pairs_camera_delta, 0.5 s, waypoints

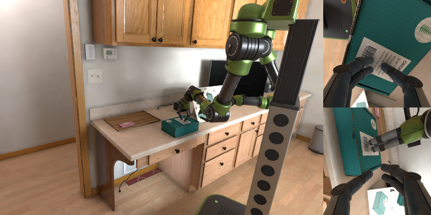R 293 56 1481, -75 17 64, -18 -98 5, 16, tips 0 -17 145, 12 16 147, -12 16 146. L 166 83 1520, 0 92 39, -84 -21 49, 14, tips 0 16 145, 12 -15 147, -12 -15 147. Base. Camera 1413, 5 -95 -32

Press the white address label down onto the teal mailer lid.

R: position x=+0 y=+0 z=+0 grip=-1 thumb thumb_x=+0 thumb_y=+0 thumb_z=+0 index index_x=+0 index_y=+0 index_z=+0 middle middle_x=+0 middle_y=-1 middle_z=+0 | L: position x=+4 y=-6 z=-7 rotation rx=-0.1 ry=+0.0 rz=+0.0 grip=-1 thumb thumb_x=+0 thumb_y=+1 thumb_z=+1 index index_x=+0 index_y=-1 index_z=+1 middle middle_x=+0 middle_y=+0 middle_z=+0 | base forward=+0 left=+0 turn_left=+0.0
